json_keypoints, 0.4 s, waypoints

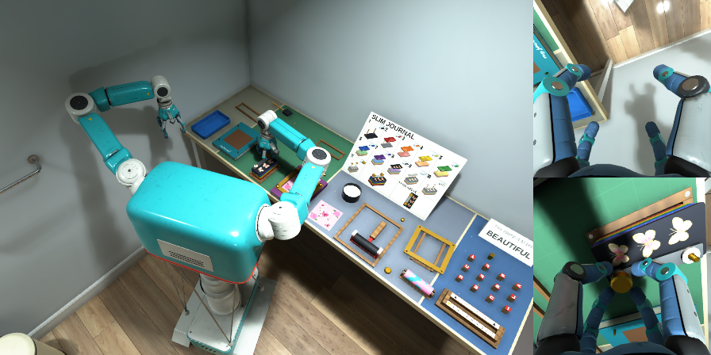R 512 -63 65, 1 0 -100, 2 100 0, 34, tips 0 -24 123, 23 0 123, 0 23 123, -23 0 123. L 404 344 208, -1 0 -100, -100 0 1, 93, tips 0 53 123, 53 0 124, 0 -53 123, -54 0 123. Base. Camera -486 -414 1194, 60 21 -77, 33 -94 -1
{"right": {"points": [511.0, -62.8, 184.7, 511.2, -89.7, 64.7, 512.4, -35.9, 64.7], "thumb": [0.0, -23.7, 123.0], "index": [22.9, 0.0, 122.7], "middle": [0.0, 23.5, 122.7], "ring": [-23.1, 0.0, 122.8]}, "left": {"points": [405.0, 343.5, 328.1, 347.7, 343.6, 208.5, 460.8, 343.6, 207.8], "thumb": [0.0, 53.3, 123.1], "index": [53.3, 0.0, 123.5], "middle": [0.0, -53.2, 123.3], "ring": [-53.7, 0.0, 123.5]}, "base": [0.0, 0.0, 0.000]}

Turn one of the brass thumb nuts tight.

{"right": {"points": [510.9, -62.2, 185.1, 528.4, -76.8, 65.3, 495.0, -48.5, 65.0], "thumb": [0.0, -15.7, 123.0], "index": [15.9, 0.0, 122.7], "middle": [0.0, 16.5, 122.7], "ring": [-15.1, 0.0, 122.8]}, "left": {"points": [405.2, 343.7, 328.2, 348.1, 343.8, 208.5, 460.9, 343.7, 207.8], "thumb": [0.0, 53.8, 123.2], "index": [53.8, 0.0, 123.5], "middle": [0.0, -52.9, 123.3]}}
